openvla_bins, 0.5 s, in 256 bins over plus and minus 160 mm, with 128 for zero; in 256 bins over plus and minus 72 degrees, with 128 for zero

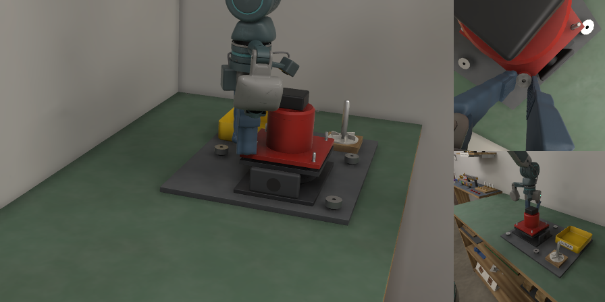R 32 -8 1140, -4 93 35, 14 36 -92, 24. Camera 488, 4 -93 -36

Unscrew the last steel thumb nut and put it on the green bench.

139 129 129 132 36 94 0
